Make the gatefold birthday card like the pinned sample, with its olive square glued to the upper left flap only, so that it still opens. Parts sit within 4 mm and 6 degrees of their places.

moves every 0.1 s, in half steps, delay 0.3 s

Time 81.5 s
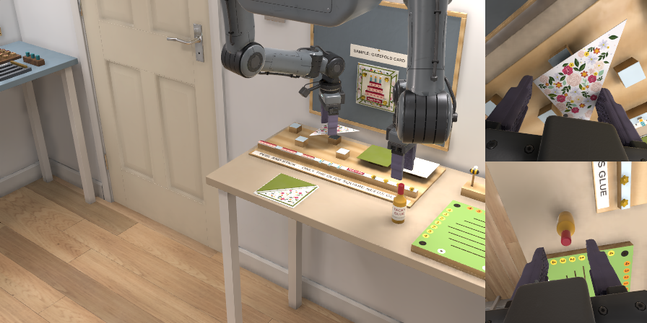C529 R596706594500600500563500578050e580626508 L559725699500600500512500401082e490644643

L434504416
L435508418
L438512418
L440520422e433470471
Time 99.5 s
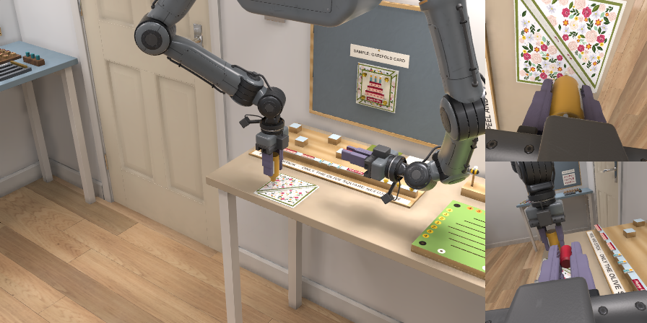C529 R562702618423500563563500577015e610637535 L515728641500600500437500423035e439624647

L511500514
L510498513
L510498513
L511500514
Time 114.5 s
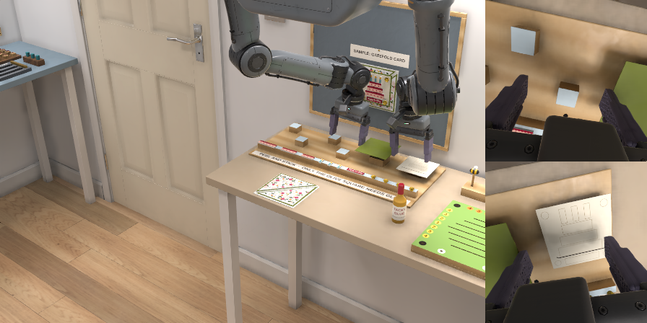C529 R615726653508600495578491438093e601642570 L572726686493600506579509439093e495643646

R391496471 L396496468
R390498469 L397498467
R393502467 L399504461500502500500
R397508462 L403508456
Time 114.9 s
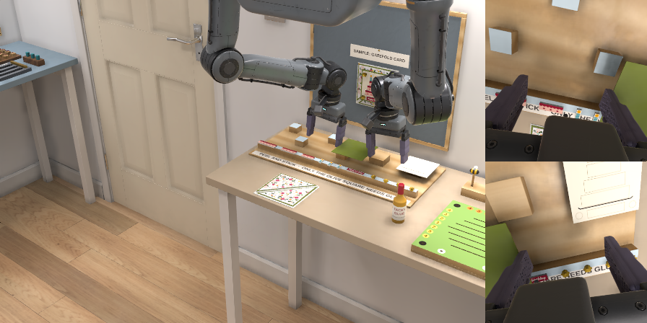C529 R593725646508600494578490439093e596643563 L550725680493600506579509439093e474642637

R403512456 L410514452
R412518453 L418518450e432466473
R420524450 L426524444e439466481
R423526446 L428528441e446464484
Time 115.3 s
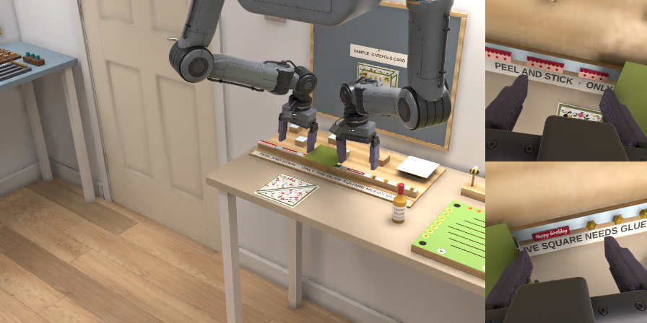C529 R571726638508600494578490439093e594643559 L528726672493600506578510439093e457635629

R425528443 L430528440e452464487
R428528448e492500495 L435526444e458468488
R443520460 L450522456e469476491
R463512474 L468514470
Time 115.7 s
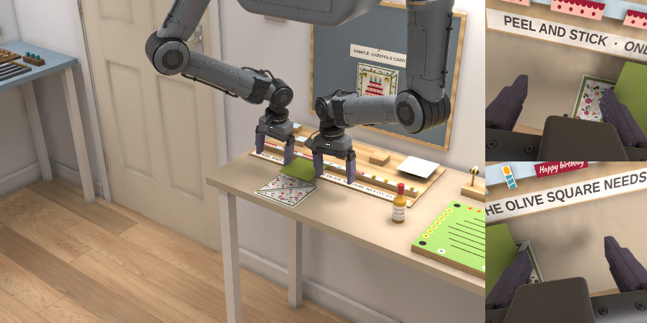C529 R554731627508600494578490439093e592643557 L512731660493600506578510439093e444627626

R481506488 L486506485
L498502492
hold
hold
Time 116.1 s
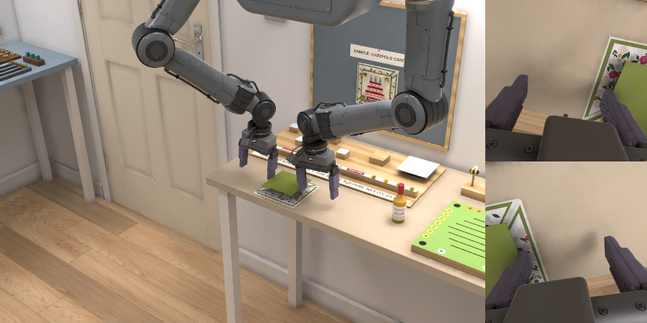C529 R544736619508600494578490439094e591644557 L502736652493600506578510438093e440624624

R500506507 L507508503
R505514511 L511516507
R505516511 L510518505
R499514505 L505514501
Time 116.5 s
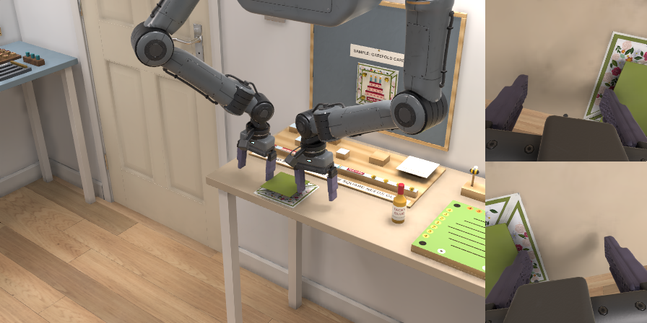C529 R544736618508600494578490439093e591644557 L502736652492600506578510439093e440624624

R498506501 L500508500
R502500499 L498502501
R504500495 L497500502
R506500494 L495498503
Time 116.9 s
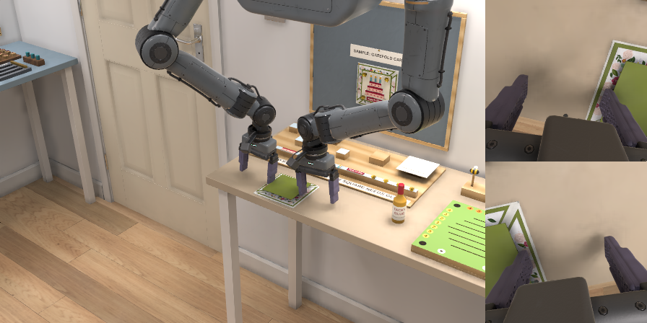C529 R545739620508600494578491439094e590644558 L502739653492600506578510439093e443626625

R504492502 L497492502
R500486516 L504488500
R495492534 L520492497
R494500548 L534500498
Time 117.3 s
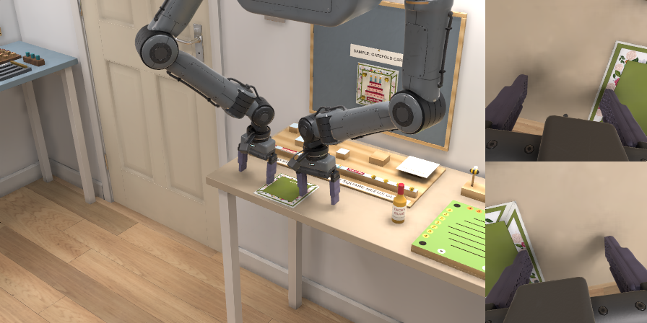C529 R546739619507600495578491439094e591644557 L502739654493600506578509438094e442625625

R494502551 L532504499
R494504544 L522508498
R497510525 L510512496
R500514507 L503512498
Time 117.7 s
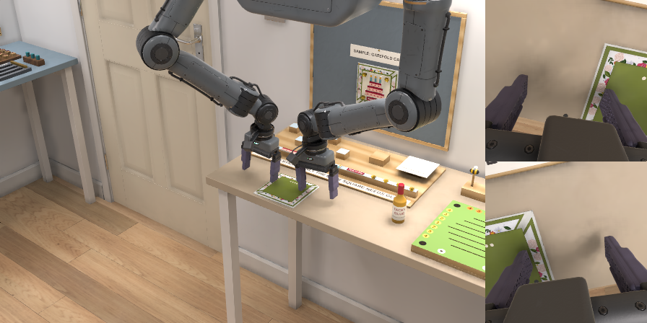C529 R545738626507600495578491439094e588644562 L506738654493600506578509439094e444627625

R502512499 L502508499
R500504500
hold
hold
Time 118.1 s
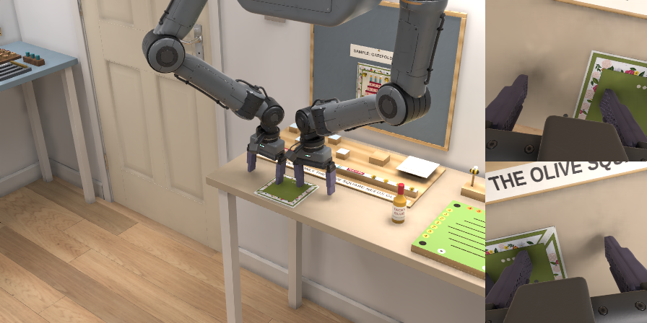C529 R545740632507600495578491439094e585643567 L509740653493600505578509438093e446629626

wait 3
R500500500 L502502499
R500486500 L502490499
R504466500500502500460 L503474501
R524448504500502500460 L513452506
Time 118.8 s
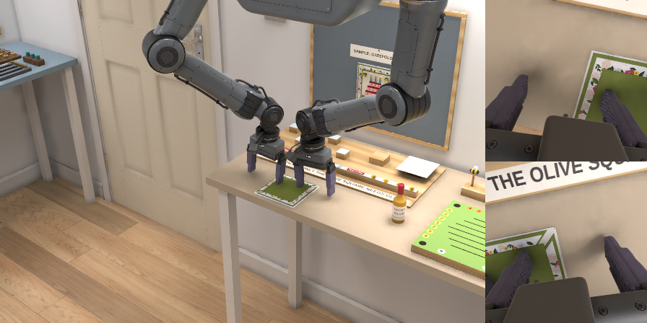C529 R545740632507600495578492439094e585643567 L509740653493600505578508438093e446629625

R548440513500500500460 L532440513
R580454524 L562452525
R604472528499500498460 L586470534
R616484525499500498460 L601478539
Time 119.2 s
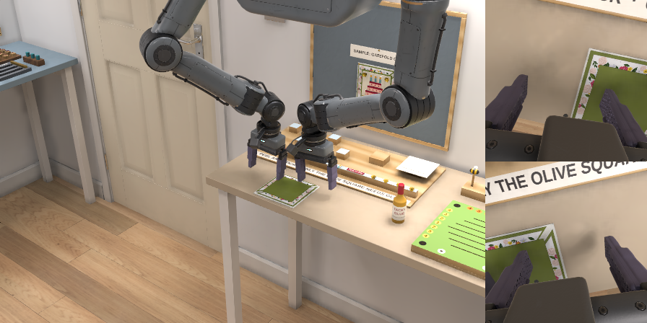C529 R548731633507600495578492438092e589644563 L511732654493600506578509438094e444627625

R615488519500500500460 L600482537
R616492509500500500460 L601488527
R619496502500500500464 L606490520
R617498496 L607492510
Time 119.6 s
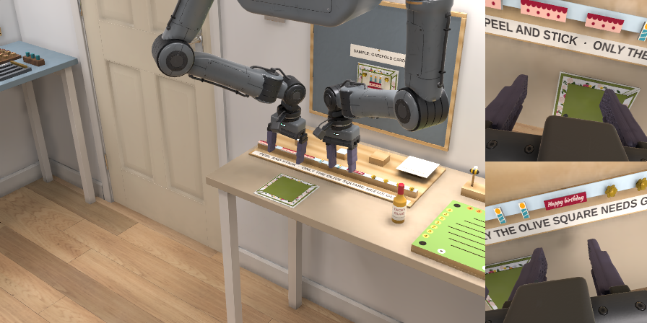C529 R570725638507600495578491438043e594644558 L530725661493600506578509438094e458636631

R616498495 L605496504
R615500493 L607500498
R617502492 L608500497
R612500492 L607498495
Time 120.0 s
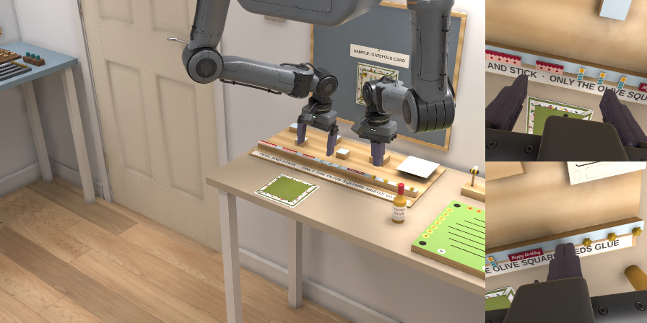C529 R596724639506600495578492438000e597643555 L553723665493600506578509438094e477642638

R605500492e527498514 L605500495
R578500494e526498512 L602500494
R552500496e515498509 L594498496
R521500499 L566498497
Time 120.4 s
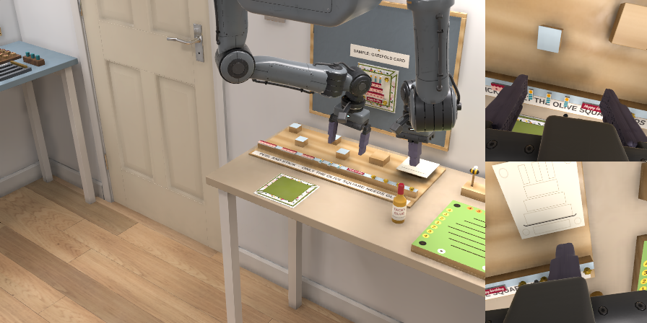C529 R621724637506600495578492438000e600643556 L577723664493600506578509438094e499643643

L541500498
L518502498
hold
hold
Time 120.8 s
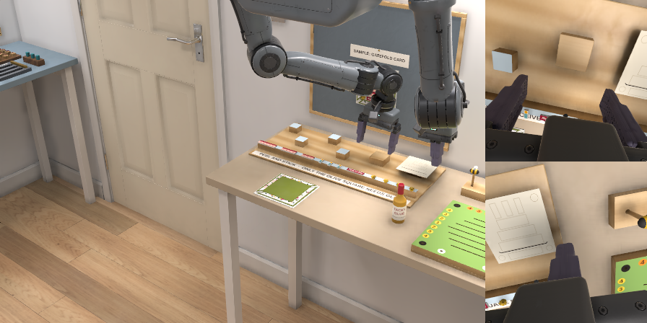C529 R631724636506600495578492438000e602643558 L595723664493600506578509438094e515641644

hold
L500500500
hold
hold
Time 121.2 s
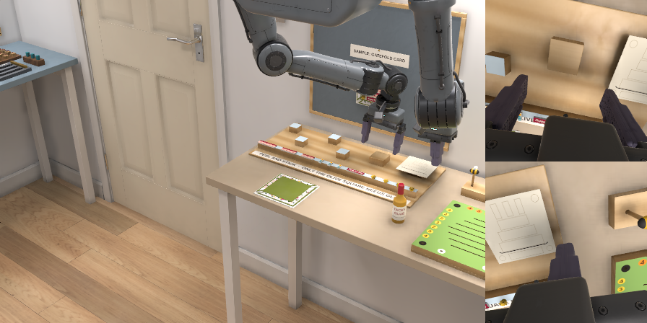C529 R631724636507600495578492438000e602643558 L596723664493600506578509438094e515640644

Le497500511
Le495500519
hold
R501504502 L502504503e504498514
R508516509 L510514508e517494516
R515528521500498500500 L516526518e532488513
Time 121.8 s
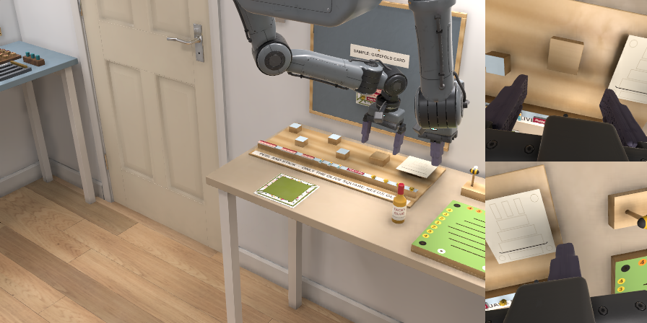C529 R631724636507600495578492438000e602643558 L596723663493600506578509438094e515640646

R518536526 L524534520e544482515
R516538526 L522538521e548480517
R508534516 L513532513
R500524507 L505524504
